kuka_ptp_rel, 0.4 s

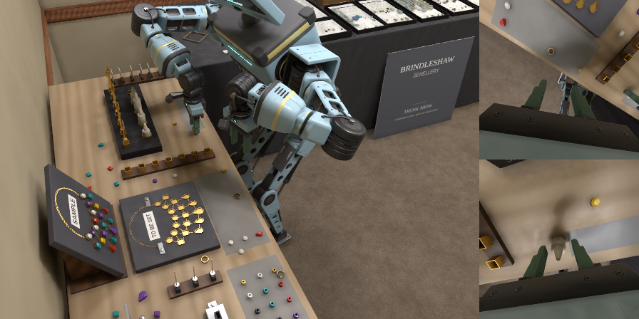R joints 128 13 -111 119 -90 69 -65, 353 -14 37, 0 0 -100, -19 -98 0, 48. L joints 126 73 -80 135 105 -101 73, 348 307 182, -1 0 -100, 16 -99 0, 48. Torso joints 394. Base. Camera 876 1131 1033, -39 -62 -68, -85 52 2

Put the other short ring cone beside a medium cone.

R: PTP_REL {A1 -0.99, A2 -0.25, A3 -0.83, A4 -0.39, A5 -1.29, A6 -0.53, A7 0.21}
